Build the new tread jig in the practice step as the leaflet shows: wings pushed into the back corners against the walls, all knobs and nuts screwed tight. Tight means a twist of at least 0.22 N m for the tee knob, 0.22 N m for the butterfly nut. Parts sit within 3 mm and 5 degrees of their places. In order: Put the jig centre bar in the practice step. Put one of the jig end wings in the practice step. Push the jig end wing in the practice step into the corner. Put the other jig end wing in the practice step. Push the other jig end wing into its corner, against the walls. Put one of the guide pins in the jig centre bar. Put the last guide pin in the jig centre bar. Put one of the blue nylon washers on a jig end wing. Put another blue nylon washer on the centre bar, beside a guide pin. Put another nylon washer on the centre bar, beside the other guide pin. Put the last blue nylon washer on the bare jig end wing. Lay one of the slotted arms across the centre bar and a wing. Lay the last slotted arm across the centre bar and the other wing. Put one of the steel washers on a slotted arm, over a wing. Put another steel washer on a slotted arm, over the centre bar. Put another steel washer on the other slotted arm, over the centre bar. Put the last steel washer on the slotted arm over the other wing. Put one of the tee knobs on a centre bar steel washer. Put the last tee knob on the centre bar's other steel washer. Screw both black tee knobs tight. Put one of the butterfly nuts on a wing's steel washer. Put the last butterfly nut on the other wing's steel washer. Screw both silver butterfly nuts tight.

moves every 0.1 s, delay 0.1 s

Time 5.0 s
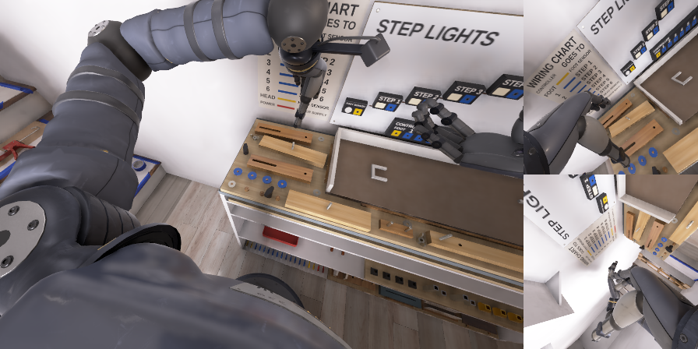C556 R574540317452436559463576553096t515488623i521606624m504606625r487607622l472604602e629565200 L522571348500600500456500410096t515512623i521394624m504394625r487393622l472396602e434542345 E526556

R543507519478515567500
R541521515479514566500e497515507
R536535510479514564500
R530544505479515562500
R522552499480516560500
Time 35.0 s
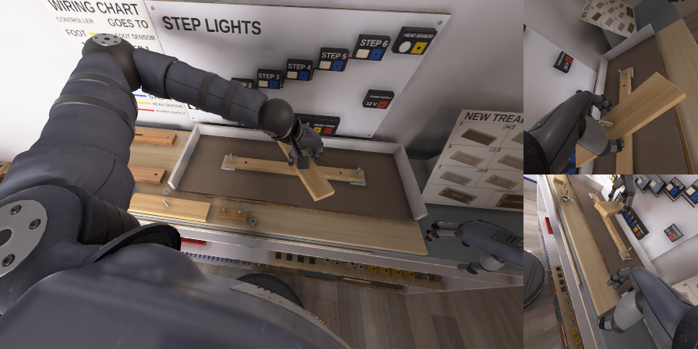C556 R605619279500600500447501585060t515509624i524584625m506584625r490540566l479539560e625551183 L529613342494599512407499464053t516487624i524419625m507419625r490457556l478459551e429545344 E526556

L555498494500511499500e551499504
L554499494500511499500
L554500494500511499500
L554500495500511499500
L554500495501511499500
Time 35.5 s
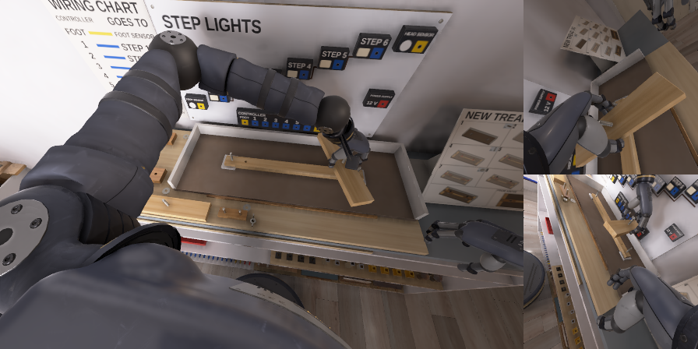C556 R605619279500600500447501585060t515509624i524584625m506584625r490540566l479539560e625552183 L559613339497599513401500484053t516487624i524419625m507419625r490457556l478459551e456546346 E526556

L554500496501511499500e548504488
L554500497500510499500e549507485
L554504499500510499500e548513481
L552510500501510499500e547523477
L546522502501509499500e544539473
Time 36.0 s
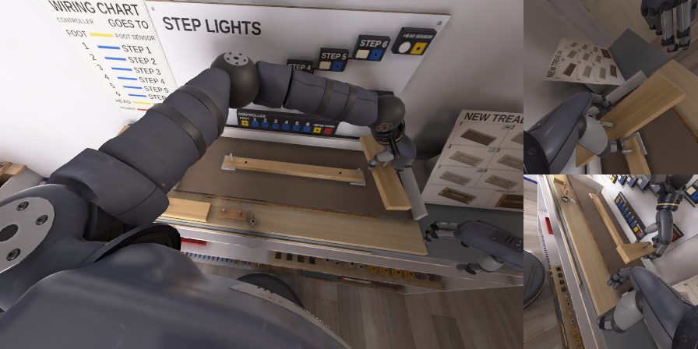C556 R605620279500600500447500585060t515509624i524584625m506584625r490540566l479539560e625552183 L588615337500599513400500504053t516487624i524419625m507419625r490457556l478459551e483550339 E526556

L537531505500508499500e537545470
L521536505500505500500e526537474
L509533504501502500500
L502525504
L500518502
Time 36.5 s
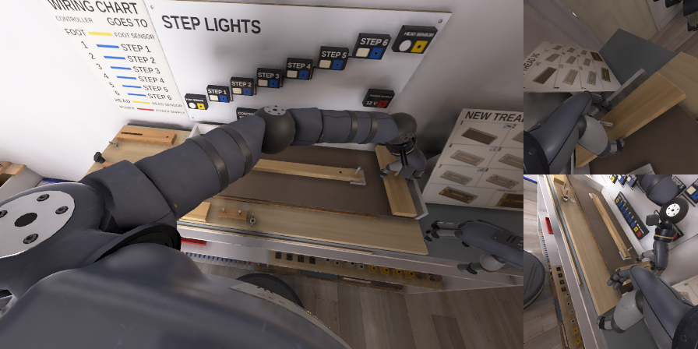C556 R604619279500600500447500585060t515509624i524584625m506584625r490540566l479539560e625552183 L602630339501599513401499514053t516487624i524419625m507419625r490457556l478459551e500568325 E526556

L499510501
hold
hold
hold
L500504502500501500500
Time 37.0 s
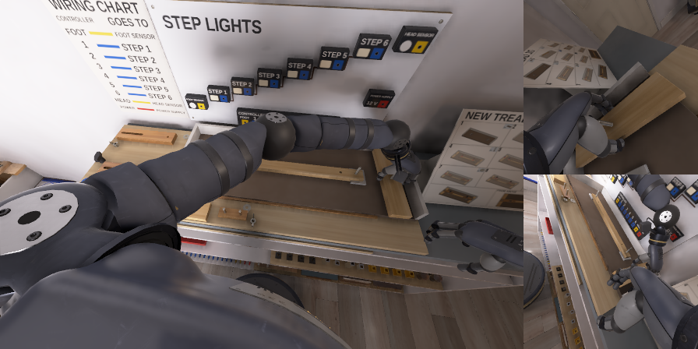C556 R605619279500600500447500585060t515509624i524584625m506584625r490540566l479539560e625552183 L602634339502599514401500514053t516487625i524419625m507419625r490457556l478459551e501571324 E526556

L501507504501502499500
L501507505
L501506504
L502504505t500478496m499509498
L503502504t500483498i500507500m499507499
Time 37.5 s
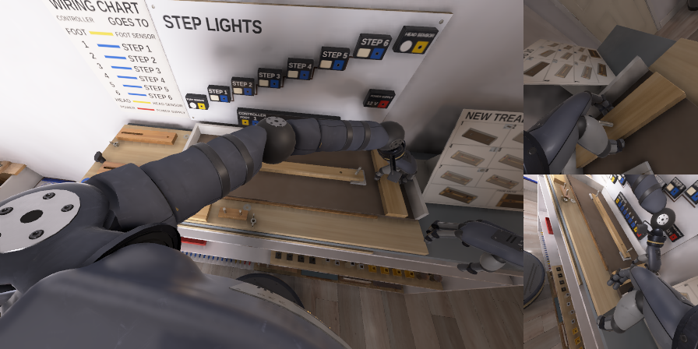C556 R605619279501600500447500585060t515509624i524584625m506584625r490540566l479539560e625552183 L603636341504599515401502515053t516487625i524420625m507420625r490457556l478459551e502573323 E526556

L502502504t500494500i500502500m499502500
Lt500501500i500499500m500499500
L502501501t500502500i500498500m500497500
Lt500502500i500496500m500496500
Lt500503500i500495500m500494499
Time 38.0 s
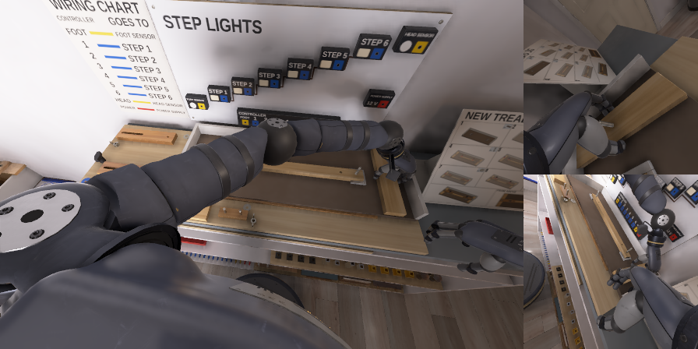C556 R605619279501600500447500585060t515509624i524584625m506584625r490540566l479539560e626552183 L603636342505599515401502516057t516491625i524418625m507420626r490457556l478459551e502573322 E526556

Lt499504500m499492499r500502504l500501504
Lt499503500m499490499r500501503l500501503
Lt499501500m498489500r500502506l501502506
Lm498488499r500501503l500500503
Lt499499500m498488499l500500503
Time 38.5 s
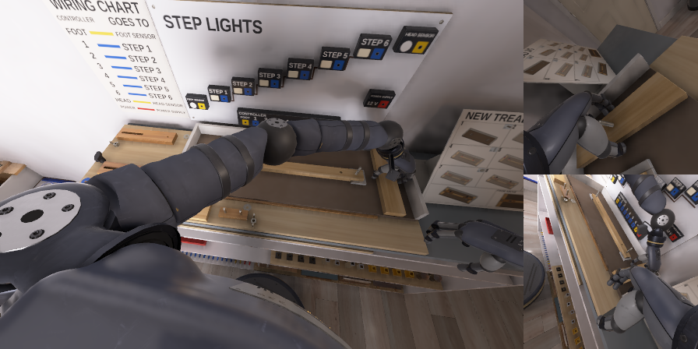C556 R605619279501600500447501585060t515509624i524584625m506584625r490540566l479539560e626552183 L603637342504599515401502516063t516494625i524414625m507418625r490459561l478460555e503573322 E526556

Lm498488499r500502503l500500502
Lm497487499
Lm497487499r500501503
Lm497486499l501500501
L505500500499499501500r500499501
L505499501495499499500m497486499r500499501l501500501
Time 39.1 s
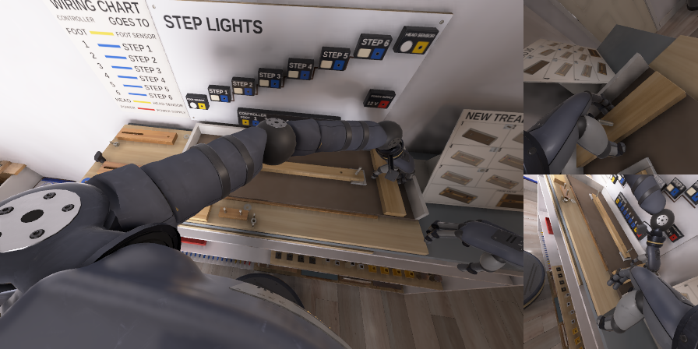C556 R605619279501600500447501585060t515509624i524584625m506584625r490540566l479539560e626552183 L602637343504599515401502516064t515493625i524414625m507416625r490461565l478460558e502574322 E526556

L504497502491499497500
L503497501489499497500r500500501
L503496500489499496500
L502495499492499492500m499489500
L500494499496500488500t500498500i500501500m501497501
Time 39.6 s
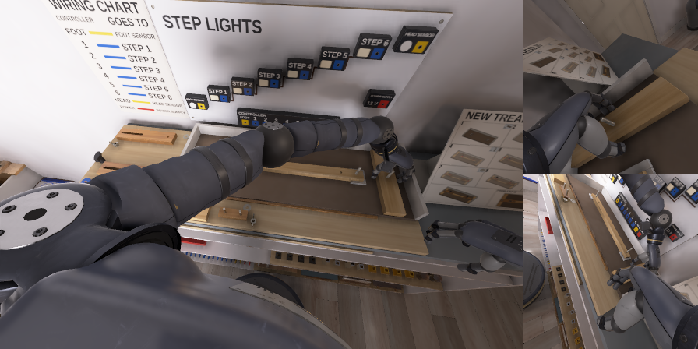C556 R605619279500600500447501585060t515509624i524584625m506584625r490540566l479539560e625552183 L602636343510599501402510514066t515493625i524414625m505412625r490460566l479460559e501576322 E526556

L497493499498500486500t500496500i499502500m502501500e474511516
L496494499498500487500t501490500i499505500m502507500r500500497l500500498e476508514
L497498500499500492500t501484499i499508500m501511499
L501501500t501487499m500508499r500500497l501500497
L505501499t500486498i500508499m500509499r500500497l501500498
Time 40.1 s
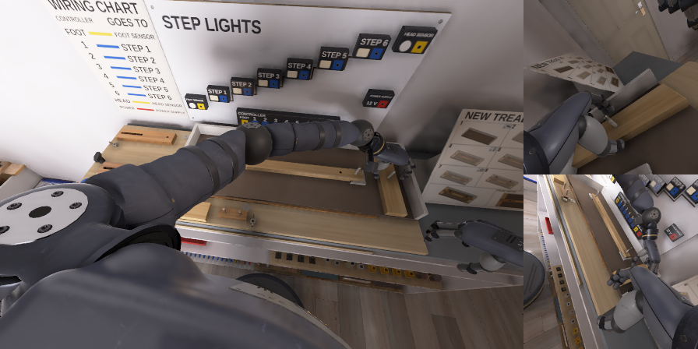C556 R605619279500600500447500585060t515509624i524584625m506584625r490540566l479539560e625552183 L602633342530595496406531513053t516486625i523419625m506416625r490460564l479460558e490581328 E526556

R500500500 L506501499t500494499i500504500m500504500r500500497l501500498
L506501499t500494499i500504500m500504500r500500497l500500498
L505501500t499506501i501501500m500502501r500500504l500501504
L504501500t499503501m500500501
L504501500t500498500i500502500m500501500r500499503l500500503
